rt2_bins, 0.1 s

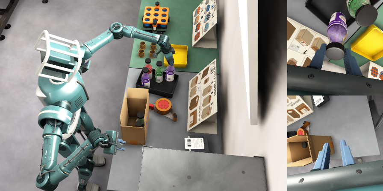R 410 -295 1223, 48 30 -82, 0 -94 -35, 24. L 616 417 1094, 26 8 -96, -31 95 0, 39. Base. Camera 631 -1033 2703, -8 58 -81, 99 11 -2

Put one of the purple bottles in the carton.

0 128 128 128 128 128 128 200 124 119 143 128 128 125 188 128 128 128
